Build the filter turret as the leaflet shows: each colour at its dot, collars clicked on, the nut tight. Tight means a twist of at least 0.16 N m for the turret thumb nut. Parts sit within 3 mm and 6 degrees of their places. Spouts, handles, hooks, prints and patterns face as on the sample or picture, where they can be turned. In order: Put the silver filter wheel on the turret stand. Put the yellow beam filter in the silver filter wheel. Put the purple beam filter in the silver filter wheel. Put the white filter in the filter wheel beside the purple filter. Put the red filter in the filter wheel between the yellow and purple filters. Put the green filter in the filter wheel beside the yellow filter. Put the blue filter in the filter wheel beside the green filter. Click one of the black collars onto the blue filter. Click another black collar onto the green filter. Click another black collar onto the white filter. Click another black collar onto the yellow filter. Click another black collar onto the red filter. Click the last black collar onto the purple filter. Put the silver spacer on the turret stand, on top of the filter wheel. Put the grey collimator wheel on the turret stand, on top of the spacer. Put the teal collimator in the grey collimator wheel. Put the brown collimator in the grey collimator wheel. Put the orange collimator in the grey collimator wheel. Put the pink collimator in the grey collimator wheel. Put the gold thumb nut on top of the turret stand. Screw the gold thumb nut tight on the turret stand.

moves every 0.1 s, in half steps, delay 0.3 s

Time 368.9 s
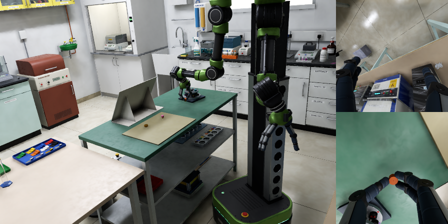C522 R518690790497600501405498468010t500486645i512514647m488514646e570626732 L597646497487593465597519516126t500575645i512426647m488426647e613621590

R536482641496528497500i500490496
R534484638496524497500
R529492619498520498500
R522502589500514500500
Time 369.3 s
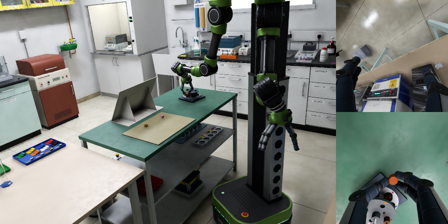C522 R524687816498600501401499490010t500486645i512514647m488514646e561621747 L597646497487593465597519516126t500575645i512426647m488426647e613621590

R515508553
R508506526502504500500
Rt500507497i500491497m500495499
Rt500505498i500493497m500497499
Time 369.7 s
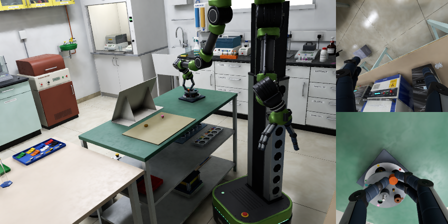C522 R529686837500600499400500502010t500486645i512514646m488514646e555612765 L597646497488593465597519516126t500575645i512426647m488426647e613621590

hold
hold
hold
hold
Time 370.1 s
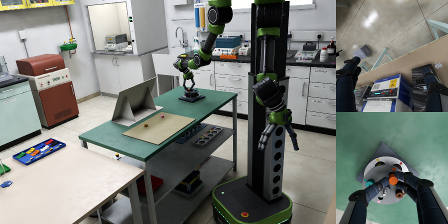C522 R529686840500600500400500504010t500486645i512514646m488514646e554610769 L597646497488593465597519516126t500575645i512426647m488426647e613621590

R502500498
R503500496
hold
R502498498
hold
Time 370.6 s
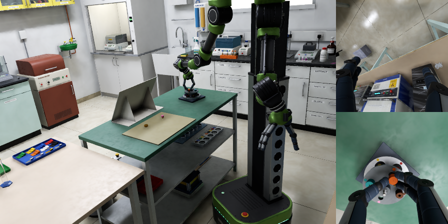C522 R529687840500600500400500504011t500486645i512514646m488514646e554610769 L597646497488593465597519516126t500575645i512426647m488426647e613621590

hold
R504498499
R506498499
R508500499
R506504499
R504514499
R502522498t500505498i500495498m500498499
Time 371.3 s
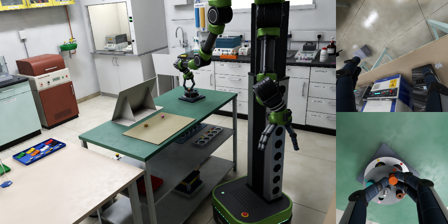C522 R530687840500600500400500504011t500486645i512514646m488514646e554611768 L597646497488593465597519516126t500575645i512426647m488426647e613621590

Rt500502500i500498500m500499500
Rt500499500i500501500m500501500
R502500500t500498500i500502500m500502500
Rt500497500i500502500m500503500
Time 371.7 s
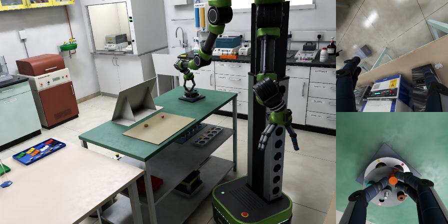C522 R530689840500600500400500504011t500486645i512514646m488514646e554611768 L597646497488593465597519516126t500575645i512426647m488426647e613621590

hold
Rm500501500
Ri500501500
Rt500499500m500501500
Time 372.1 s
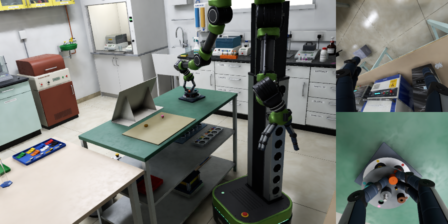C522 R530690840500600500400500504015t500484645i512516647m488516646e554610769 L597646497488593465597519516126t500575645i512426647m488426647e613621590

R502490500i500501500
R502474500t500499500i500501500
R492464497506506503500
R479460492515514509500
R463466481522524514500
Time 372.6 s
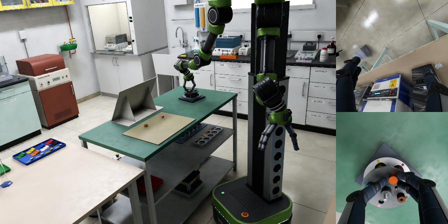C522 R530689840500600500400500504019t500482645i512517647m488518646e554610769 L597646497488593465597519516126t500575645i512426647m488426647e613621590

R448478470525530517500
R438492458525532521500
R432504447522534522500
R426510436518536526500
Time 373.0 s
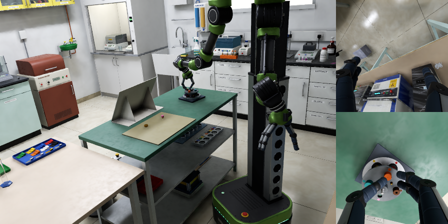C522 R526683838495600508401494512020t500481645i512518647m488518646e555613764 L597646497488593465597519516126t500575645i512426647m488426647e613621590

R422512427511538526500
R420514416505538529500
R417514406499540528500
R419514398491538527500
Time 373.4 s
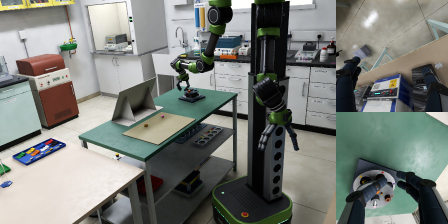C522 R514684830486596523407479530020t500481645i512518647m488518646e557618755 L597646497488593465597519516126t500575645i512426647m488426647e613621590

R420514392486538524500
R423514388482536521500
R425514385480536519500
R428512383479534516500
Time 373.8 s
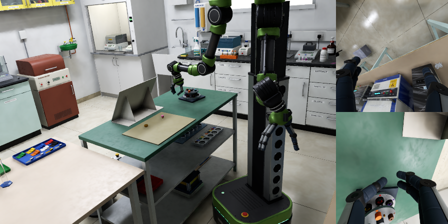C522 R499686814477594527420466550020t500481645i512518647m488518646e558621747 L597646497488593465597519516126t500575645i512426647m488426647e613621590

R430510382477534514500
R434510380474534510500
R441510378473534503500
R447508377472534497500
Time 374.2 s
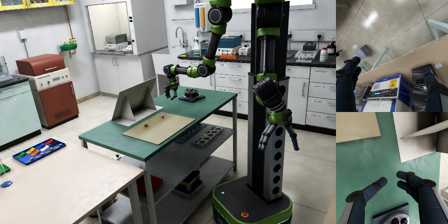C522 R487688795472594522436465568020t500481645i512518647m488518646e558622741 L597646497488593465597519516126t500575645i512426647m488426647e613621590

R453508376471534491500
R461508381472536485500
R469510389473534479500
R478514398478534474500
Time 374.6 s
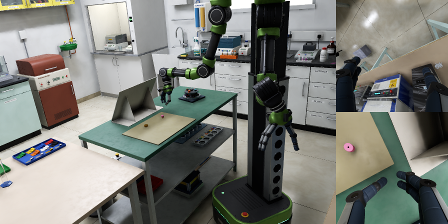C522 R477690774475596514452475584020t500481645i512518647m488518646e556622738 L597646497488593465597519516126t500575645i512426647m488426647e613621590

R484520410483532472500
R490528429486528475500
R496532455491520482500
R500528476496512491500
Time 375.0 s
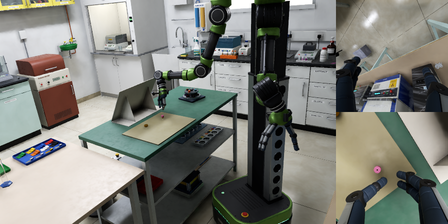C522 R472692756489599504468492594020t500481645i512518647m488518646e551621736 L597646497488593465597519516126t500575645i512426647m488426647e613621590

hold
R502506498498502500500
R502502500
hold
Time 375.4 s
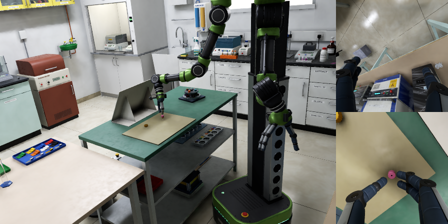C522 R471697748500600500478499598020t500481645i512518647m488518646e546619736 L597646497488593465597519516126t500575645i512426647m488426647e613621590

R502500500500500500500
R502502500
R504514501
R504526499
R504534499
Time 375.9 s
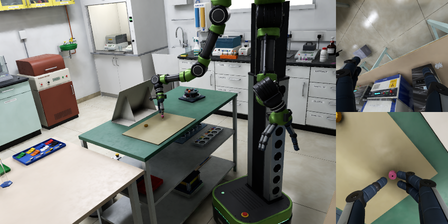C522 R471698747500600500479500598020t500481645i512518647m488518646e545619736 L597646497488593465597519516126t500575645i512426647m488426647e613621590

R504534501t500504500i500495500m500496500
R502522500t500505500m500495500
hold
Rt500502499i500498499m500499499
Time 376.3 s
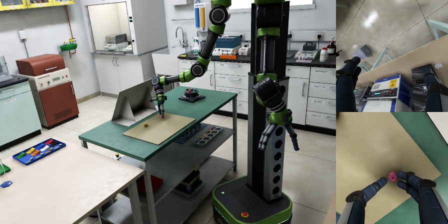C522 R471701747500600500479500598020t500481645i512518647m488518646e544619736 L597646497488593465597519516126t500575645i512426647m488426647e613621590

Rt500505497i500496498m500497498
Rt500509496i500493497m500494497
Rt500508497
Rm500494498
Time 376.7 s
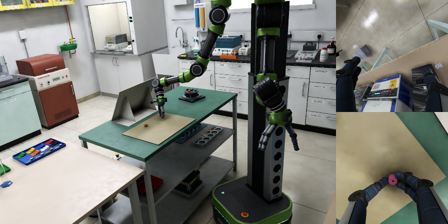C522 R471704747500600500479500598013t500484646i512514647m488515647e543618736 L597646497488593465597519516126t500575645i512426647m488426647e613621590

hold
R504490503
R505472505500502500500
R516456525500510500500
R534444557500524500500
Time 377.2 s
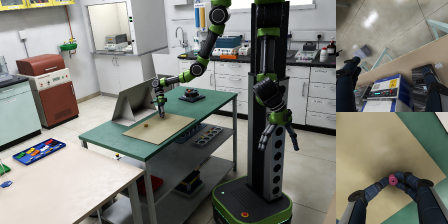C522 R471704747500600500479500598011t500486644i512513646m488514646e543618736 L597646497488593465597519516126t500575645i512426647m488426647e613621590

R557446588500536500500
R570454608500544500500
R576462617500548498500t500508497i500493497m500493498
R576468619500550498500
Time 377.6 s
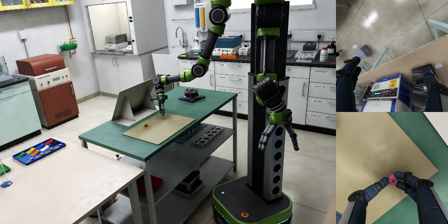C522 R473699751500600500484500599011t500486644i512513646m488514646e548620736 L597646497488593465597519516126t500575645i512426647m488426647e613621590

R576472619500552498500
R576474619500552500500
R576472621502552500500
R576472621502550500500
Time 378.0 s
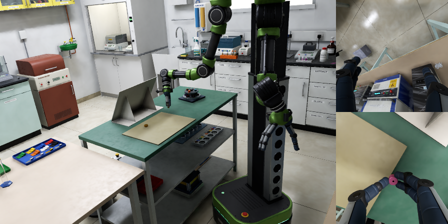C522 R485692769500600500510500599010t500486644i512513646m488514646e557622739 L597646497487593465597519516126t500575645i512426647m488426647e613621590

R578472622502550498500
R578470622500550498500
R579470624500550500500
R579470624500550500500
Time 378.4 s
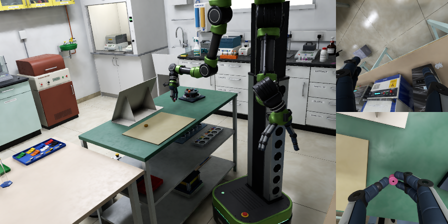C522 R497687789500600500539500592010t500486644i512513646m488514646e562623743 L597646497488593465597519516126t500575645i512426647m488426647e613621590

R579472624502548500500
R579470624502546498500
R579472624502544498500
R579470624500544498500
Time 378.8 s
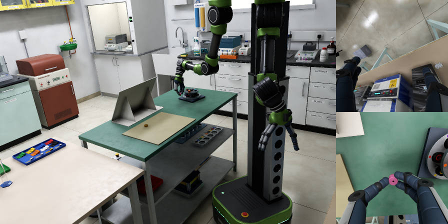C522 R510683810500600499564501577010t500486644i512513646m488514646e565621750 L597646497488593465597519516126t500575645i512426647m488426647e613621590

R579472624500542500500
R579474624502542500500
R576494617502538500500
R572524609502536500500
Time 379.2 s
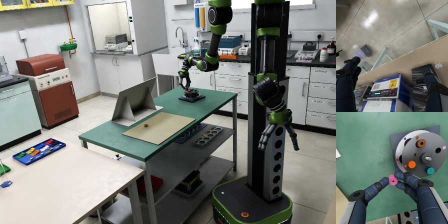C522 R522678831500600500582500558010t500486644i512513646m488514646e567618760 L597646497488593465597519516126t500575645i512426647m488426647e613621590

R556548583502528500500
R537556551500518498500
R518546524
R507528507
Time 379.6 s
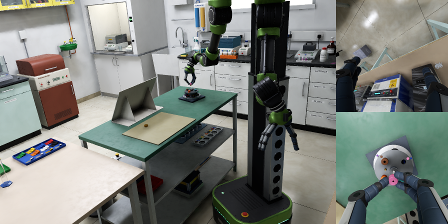C522 R533676848500600500592500540010t500486644i512513646m488514646e569611774 L597646497488593465597519516126t500575645i512426647m488426647e613621590

R502512500502500500500
hold
hold
hold
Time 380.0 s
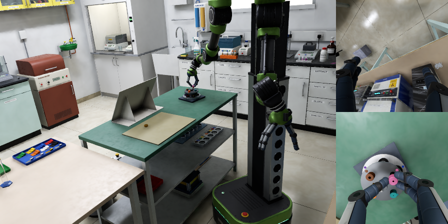C522 R539685857501600499595500530010t500486644i512513646m488514646e570606781 L597646497488593465597519516126t500575645i512426647m488426647e613621590

R502504498
R502512498
R502522498
R502526498t500506498i500495498m500494498
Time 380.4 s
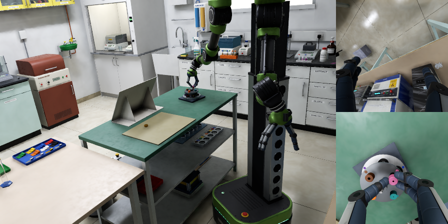C522 R539686857500600500595500530010t500486644i512513646m488514646e570606781 L597646497488593465597519516126t500575645i512426647m488426647e613621590

Rt500502499i500498499m500498499
Rt500499500i500501500m500501500
Rt500498500i500502500m500502500
Rm500502500
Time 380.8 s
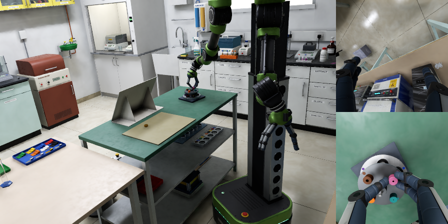C522 R539689857500600500595500530010t500486644i512513646m488514646e570605782 L597646497488593465597519516126t500575645i512426647m488426647e613621590

hold
hold
hold
R502482498
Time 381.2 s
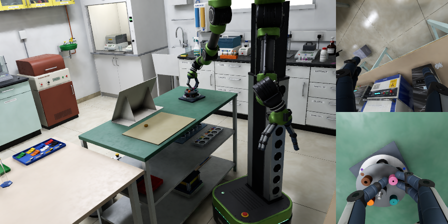C522 R539690857500600500595500530015t500484644i512515646m488516646e570604783 L597646497488593465597519516126t500575645i512426647m488426647e613621590

R499464496
R484444477500504500500
R467436449500508500500t500495500i500505500m500504500
R448450419500508500500t500493501i500507501m500506501
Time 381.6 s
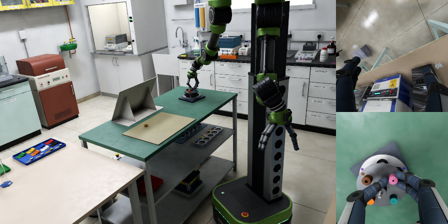C522 R539689857500600500595500530015t500484644i512515646m488517646e570605782 L597646497488593465597519516126t500575645i512426647m488426647e613621590

R435474397500506500500
R425496385500506500500
R422508382
R421512384t500499500i500501500
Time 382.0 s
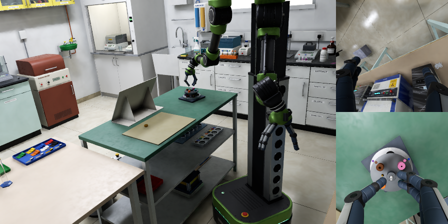C522 R535680851500600500596499527022t500480645i512519646m488520646e570612772 L597646497488593465597519516126t500575645i512426647m488426647e613621590

R423514385
R423516385
R423516385
R423516385500498502500
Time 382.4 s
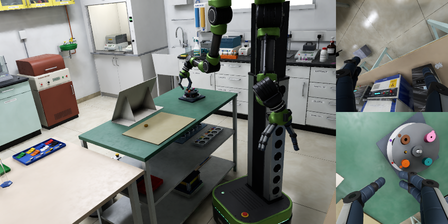C522 R520681829501600501597499525028t500477645i512522647m488522647e568620755 L597646497488593465597519516126t500575645i512426647m488426647e613621590

R423516385
R423514385498496502500
R423514386498496502500
R423514386500494502500
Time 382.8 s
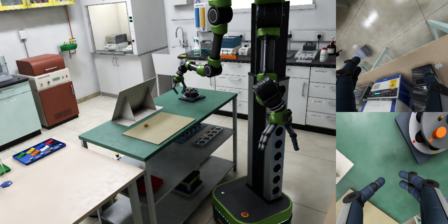C522 R507684810501600501597499525029t500476645i512523647m488522647e569624742 L597646497488593465597519516126t500575645i512426647m488426647e613621590

R423516385500494502500
R421516384500494502500
R421516384498494502500
R421514384498494502500
